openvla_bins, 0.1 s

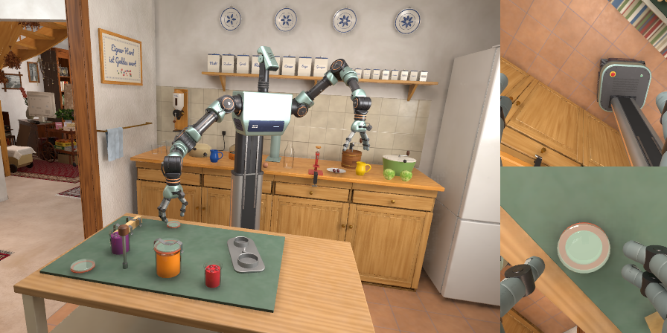R -335 217 1337, -5 97 24, -70 14 -70, 69, tips 0 -44 145, 12 42 146, -12 42 146. L 567 -100 1635, -5 97 24, -92 5 -40, 126, tips 0 75 145, 12 -74 147, -12 -74 147. Base. Camera 604, 5 -97 -24

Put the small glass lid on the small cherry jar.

128 134 129 128 128 128 141 128 128 128 128 128 128 128 128 128 128 128 128 128 128 128 255 128 128 128 128 128 128 128 128 128 128 128 128
